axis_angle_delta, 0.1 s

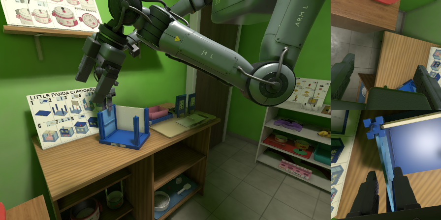R 554 -382 183, 0 0 -100, -89 46 0, 26. L 524 127 410, 49 -11 -86, 47 -80 37, 94. Base. Camera 424 587 500, -20 -92 -33, -98 21 2

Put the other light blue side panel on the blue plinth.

right position: -1.6 -0.5 2.8; rotation: 0.04 0.04 1.00 0.5
left position: 0.0 0.0 0.0
base: 0.0 0.0 0.0
